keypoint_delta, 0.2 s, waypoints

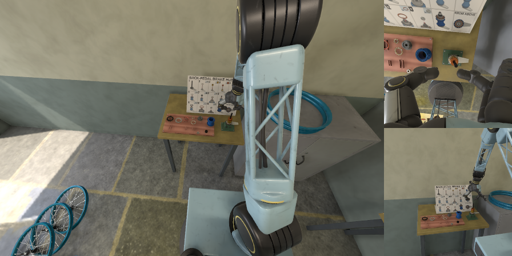R 254 679 679, 1 98 21, 100 1 -6, 38, tips 0 -32 158, 30 122 159, 0 30 160, -30 125 156. Camera 867, 0 79 61, 100 0 0

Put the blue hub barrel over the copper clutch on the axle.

R464505493507495529517495508t500497500i500503497m500503500r500499500
